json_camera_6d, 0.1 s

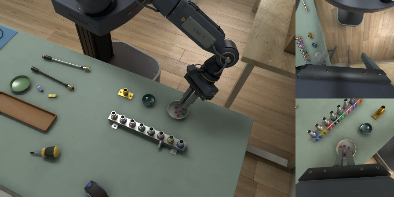R 130 16 886, -48 68 56, -46 -73 50, 12. L 88 -411 807, -2 52 86, 56 -70 44, 110. Camera 808, 2 -52 -85
{"right": {"position": [0.130, 0.016, 0.886], "rotation": [-0.747, 0.021, -0.665, -0.463, -0.734, 0.497], "gripper": 0.012}, "left": {"position": [0.088, -0.411, 0.807], "rotation": [-0.826, -0.489, 0.280, 0.563, -0.702, 0.437], "gripper": 0.110}}

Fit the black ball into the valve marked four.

{"right": {"position": [0.130, 0.019, 0.891], "rotation": [-0.747, 0.022, -0.664, -0.463, -0.734, 0.496], "gripper": 0.012}, "left": {"position": [0.088, -0.411, 0.807], "rotation": [-0.826, -0.489, 0.281, 0.563, -0.701, 0.437], "gripper": 0.110}}
